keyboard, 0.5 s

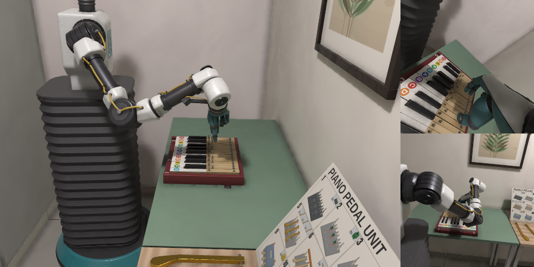R 63 528 1146, 8 100 3, 2 -3 100, 50, tips 15 14 124, 23 80 125, 6 80 125, -10 40 65, -21 39 59. Base. Camera 665, 1 42 91, 100 -2 0

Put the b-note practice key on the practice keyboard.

> a28 r15 s36 k2 j4
